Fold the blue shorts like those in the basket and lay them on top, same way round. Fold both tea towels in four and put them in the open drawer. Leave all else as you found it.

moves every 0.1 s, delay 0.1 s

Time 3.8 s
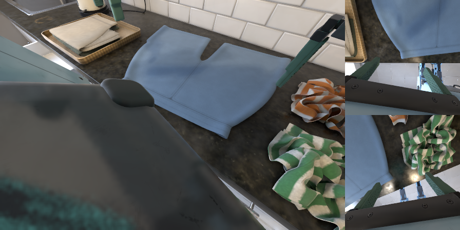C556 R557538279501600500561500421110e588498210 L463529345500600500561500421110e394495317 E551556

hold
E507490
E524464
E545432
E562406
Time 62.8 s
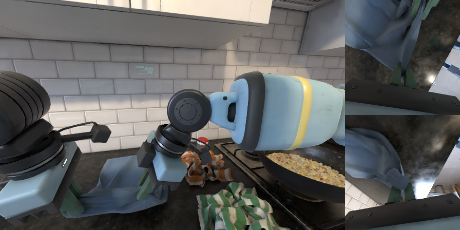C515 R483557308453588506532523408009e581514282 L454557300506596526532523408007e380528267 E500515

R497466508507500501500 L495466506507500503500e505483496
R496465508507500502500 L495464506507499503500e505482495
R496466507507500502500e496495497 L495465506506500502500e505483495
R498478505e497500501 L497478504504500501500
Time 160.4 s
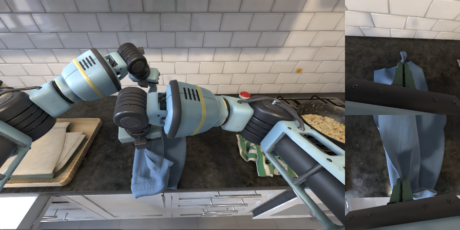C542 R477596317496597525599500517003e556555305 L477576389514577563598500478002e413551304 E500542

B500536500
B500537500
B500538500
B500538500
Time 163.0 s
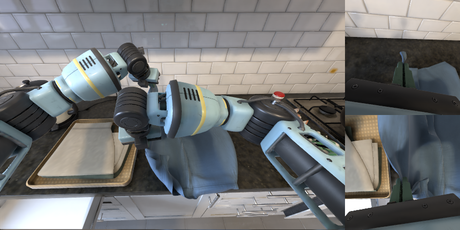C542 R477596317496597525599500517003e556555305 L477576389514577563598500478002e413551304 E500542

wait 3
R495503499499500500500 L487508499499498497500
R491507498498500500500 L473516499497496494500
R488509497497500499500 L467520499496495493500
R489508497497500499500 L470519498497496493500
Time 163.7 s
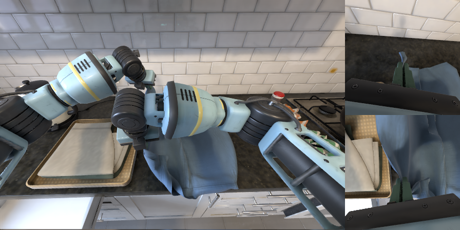C542 R475598317496597523599500517003e552556305 L469581388516578561598494482002e406555301 E500542

R491508497497500500500 L474520498497496493500
R492509498497500500500 L476520498496495494500
R493509498 L478520497496495494500
R493509498498500499500 L479521497497496494500
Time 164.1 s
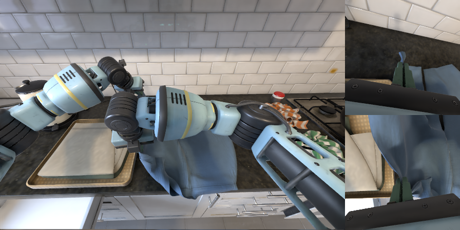C542 R471602316497598519599500517003e548558304 L458589388519579558598484489002e398561297 E500542

R493509497 L481523497498498496500e485509490
R494509498 L483522498500499498500e487507491
R495509499 L484523497
R495509498 L486523497500500500500
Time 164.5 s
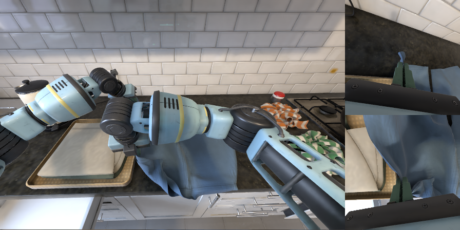C542 R468606315498598517599499517003e546560303 L450599386522579557597479493002e392565292 E500542

R495510498 L487525497
R496510499 L488525497
R497510499 L489525497
R497510498 L491524497
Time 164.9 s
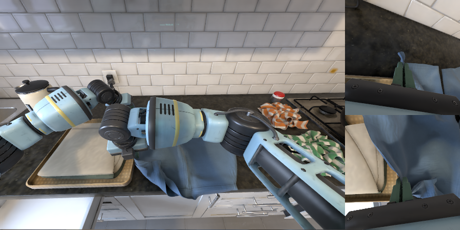C542 R466610315498598517599500517003e544562302 L444610385522579557597479493002e390569289 E500542

L496514498
L499505500
R500500500 L500500500
hold
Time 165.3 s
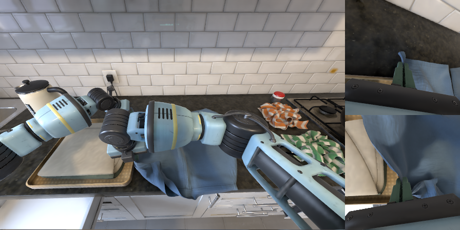C542 R466612314497598518599500517003e544563302 L443615385522579557597479493002e389571288 E500542

hold
hold
hold
R500499500499501500510
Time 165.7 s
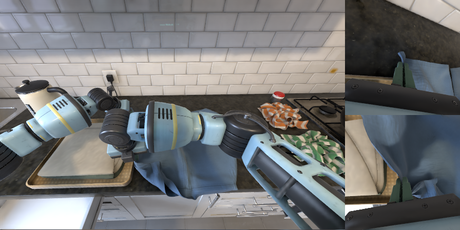C542 R466612314497598517599500517003e544563302 L443615384522579557597479493002e389571288 E500542

R500499500499501500522
R500499500
R501498500500500501514
R501497500
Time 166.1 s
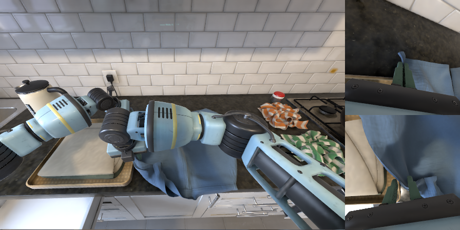C542 R466612314497599517599500516032e544563302 L443615384522579557597479493002e389571288 E500542

R501496500500500500504
R503490502
R505483504500500500503
R509476506e508484504
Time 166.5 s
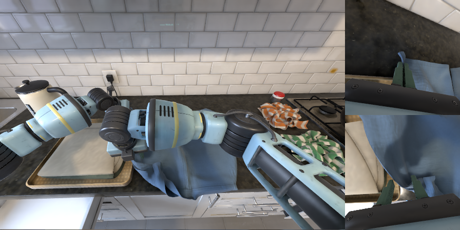C542 R467609315497599517599500516045e545561303 L443615384522579557597479493002e389571288 E500542

R512472508500500500504
R514474510
R515482510
R516490511501500500500
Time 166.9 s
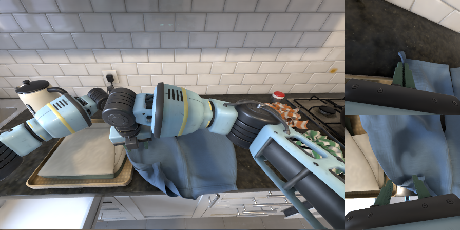C542 R472598318497599517599501516050e550555304 L443615385522579557597479493002e389571288 E500542

R516497512502499500504
R517500512503499500500
R518500513503499501500
R520500513503500501500
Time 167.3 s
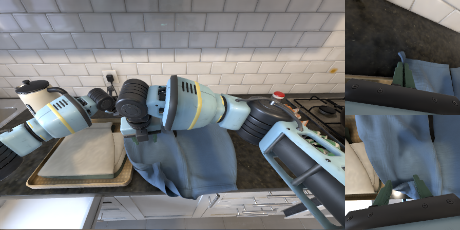C542 R479596323496598520599500517054e558555305 L443615384522579557597479493002e389571288 E500542

R521500514503500501504
R522500514503499500500
R523500515503499500500
R524501516503499501500
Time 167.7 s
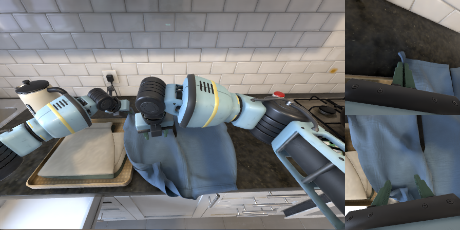C542 R489596329495597524598500518058e568556305 L443615384522579557597479493002e389571288 E500542

R525501517503499501504e526498498
R527500516
R528500517502499500500
R529501518503499501500
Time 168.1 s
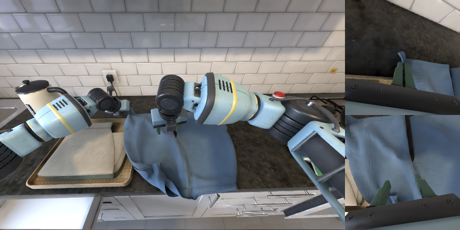C542 R500596336494596528598501519062e579555304 L443615384522579557597479493002e389571288 E500542

R530501519503500501504
R531500520503500501500
R532500520503499500500
R534501521503499500500
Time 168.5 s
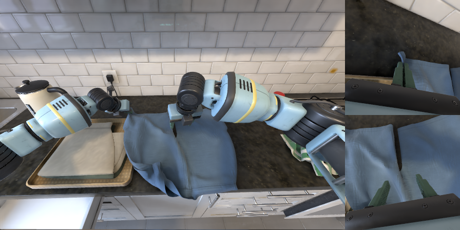C542 R514596344492594532598501520066e591556300 L443615384522579557597479493002e389571288 E500542

R535501521503499501504e526498490
R536501522503499501500
R537501523503500501500
R539502524503500500500
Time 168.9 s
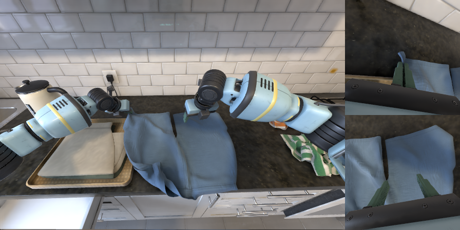C542 R529597354491593536598501522070e602556295 L443615384522579557597479493002e389571288 E500542

R540502524503499500504
R541502525503499501500
R542502526503499501500e518499488
R544502527503500501500e516498489
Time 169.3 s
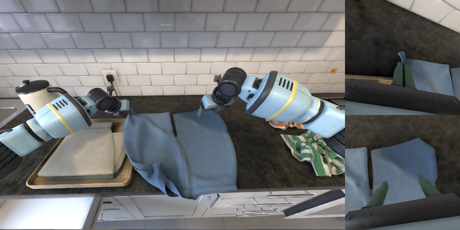C542 R547598364490591540597501523074e610557290 L443615384522579557597479493002e389571288 E500542

R545501527504500500503e514499490
R546503527503499500500
R543502526503499501500
R528502517
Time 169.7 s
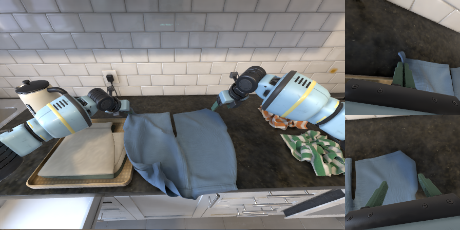C542 R567599375488589544597501524077e615557287 L443615385522579557597479493002e389571288 E500542

hold
hold
hold
hold
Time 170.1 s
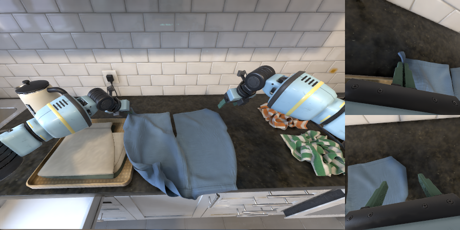C542 R572599378488589545597501524077e615558286 L443615385522579557597479493002e389571288 E500542

R500500500
R499508498500501500492
R497523495500503500500
R496534494500505499485
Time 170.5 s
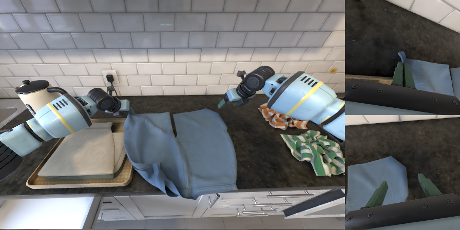C542 R571602377489589545597501523069e615560286 L443615385522579557597479493002e389571288 E500542

R496534495501505499500
R496528495501505500492
R498524496501506500500e499507499
R499520498500504500500
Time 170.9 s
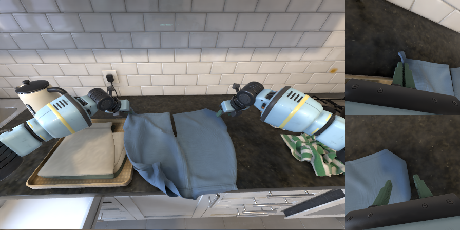C542 R570615375493588546599500515053e615565285 L443615385522579557597479493002e389571288 E500542

R500515500
R500514500
R500512500
R500509500
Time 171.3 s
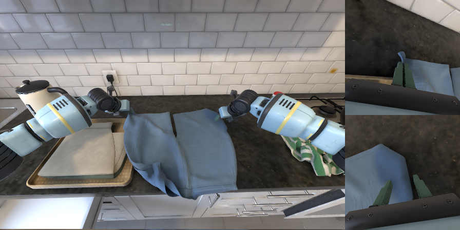C542 R570622375494588546599500513053e614567285 L443615385522579557597479493002e389571288 E500542

R500506500
R500504500
hold
hold
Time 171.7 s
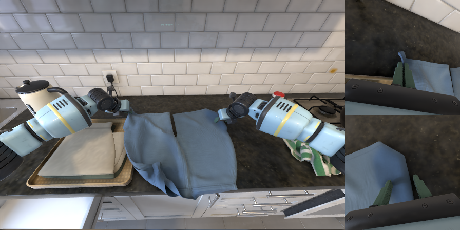C542 R570624375494588547599500513053e614568285 L443615385522579557597479493002e389571289 E500542

hold
R499503499500500500494
R498503499500500499488
R499503499
R499503499499501499492
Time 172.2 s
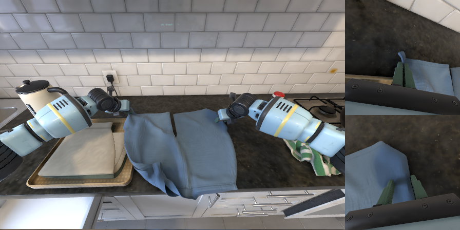C542 R569624375494588547599500513041e614568285 L443615385522579557597479493002e389571289 E500542

R498503499
R498503500500500500495
R497503500
R498503499499500500494
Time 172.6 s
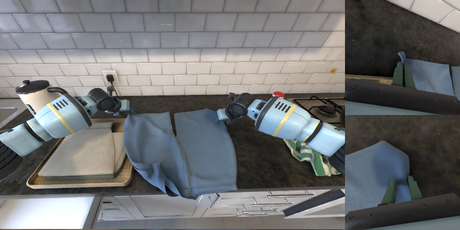C542 R568624375494588547599500513028e613568285 L443615385522579557597479493002e389571289 E500542

R497503499
R498503500500500499494
R497503499
R498503499499500500495
